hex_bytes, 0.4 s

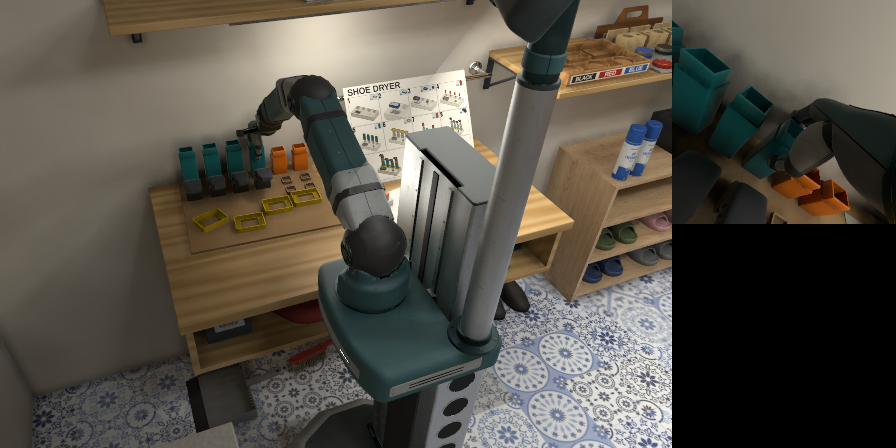R -232 858 1440, -10 99 9, -31 -12 94, 30, tips 15 25 124, 24 70 125, 7 71 125. Base. Camera 1751, 1 62 78, 100 -1 0

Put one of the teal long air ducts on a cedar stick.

82A84A5B8800800800D60800800800800800800800800800800800800
